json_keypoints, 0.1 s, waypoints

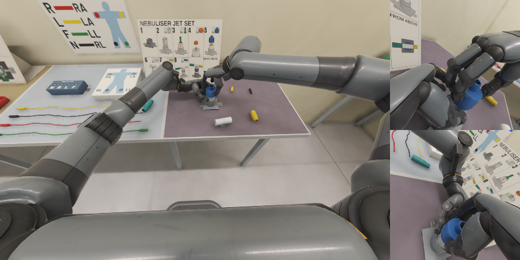R 604 -96 93, 1 -1 -100, 69 72 0, 40, tips 15 21 123, 26 75 125, 6 78 124, -13 41 58. L 616 -95 55, -61 -70 -38, -76 66 -1, 22, tips 17 -20 123, 26 -70 125, 6 -45 63, -14 -43 56. Base. Camera 122 -2 484, 57 -2 -82, -4 -100 0
{"right": {"points": [603.1, -94.5, 212.7, 583.4, -117.4, 92.8, 624.5, -74.3, 92.6], "thumb": [15.3, 20.7, 123.1], "index": [26.1, 75.1, 124.6], "middle": [5.6, 78.4, 124.3], "ring": [-13.4, 41.1, 57.8]}, "left": {"points": [688.8, -10.8, 100.1, 600.4, -81.3, 54.8, 631.8, -108.6, 55.1], "thumb": [16.7, -19.6, 123.1], "index": [25.7, -70.4, 124.9], "middle": [5.6, -45.1, 62.9], "ring": [-13.6, -43.0, 56.2]}, "base": [0.0, 0.0, 0.000]}

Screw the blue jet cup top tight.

{"right": {"points": [602.8, -92.4, 212.5, 583.1, -104.1, 92.6, 623.9, -85.4, 92.4], "thumb": [21.2, 57.3, 110.1], "index": [24.7, 56.4, 119.9], "middle": [5.6, 58.4, 118.9], "ring": [-13.2, 41.2, 57.6]}, "left": {"points": [690.3, -7.3, 97.7, 607.9, -83.0, 52.2, 628.4, -100.6, 52.4], "thumb": [19.6, -46.7, 115.3], "index": [23.7, -42.7, 114.9], "middle": [5.6, -45.1, 62.8], "ring": [-13.5, -43.0, 56.1]}}
